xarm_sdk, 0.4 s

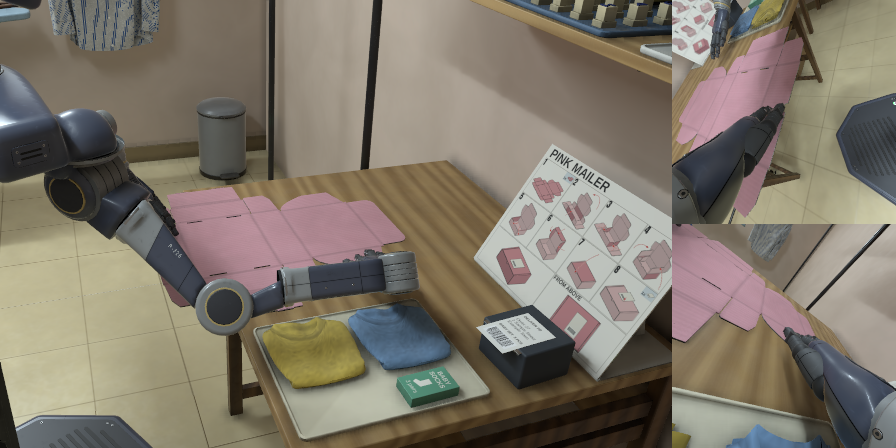R 519 -468 777, 18 21 -96, 63 73 27, 28, tips 55 104 74, 26 140 101, 4 153 102, -17 145 98, -40 121 88. L 303 51 797, -7 17 -98, -33 93 18, 30, tips 56 -104 74, 27 -143 96, 4 -154 102, -18 -145 97, -39 -121 88. Base. Camera -420 -1181 1596, 66 57 -49, 67 -74 5
right.set_servo_cartesian([518.9, -468.4, 776.6, 164.1, -0.2, 139.1])
right.set_gripper_position(246)
right.move_thumb(55.4, 104.0, 74.2)
right.move_index(26.1, 140.4, 100.9)
right.move_middle(4.3, 153.2, 101.5)
right.move_ring(-17.4, 144.6, 98.0)
right.move_little(-39.8, 121.1, 87.6)
left.set_servo_cartesian([303.2, 51.2, 796.7, 169.7, -0.4, -160.6])
left.set_gripper_position(266)
left.move_thumb(55.9, -103.6, 74.4)
left.move_index(26.7, -143.5, 96.5)
left.move_middle(4.2, -153.7, 101.6)
left.move_ring(-17.7, -144.7, 97.2)
left.move_little(-39.1, -120.6, 88.3)
base.move(0.0, 0.0, 0.0)

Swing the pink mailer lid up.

right.set_servo_cartesian([527.7, -457.2, 757.1, 164.0, -0.2, 139.1])
right.set_gripper_position(249)
right.move_thumb(55.4, 104.6, 74.5)
right.move_index(27.0, 143.3, 97.1)
right.move_middle(4.3, 153.3, 101.5)
right.move_ring(-17.3, 144.7, 97.8)
right.move_little(-40.2, 122.9, 85.2)
left.set_servo_cartesian([305.4, 49.9, 771.3, 169.8, -0.3, -160.6])
left.set_gripper_position(265)
left.move_thumb(55.4, -103.8, 74.9)
left.move_index(26.5, -144.0, 96.2)
left.move_middle(4.0, -152.9, 102.3)
left.move_ring(-17.3, -144.7, 97.9)
left.move_little(-39.6, -122.9, 85.2)
base.move(0.1, 0.1, 0.0)
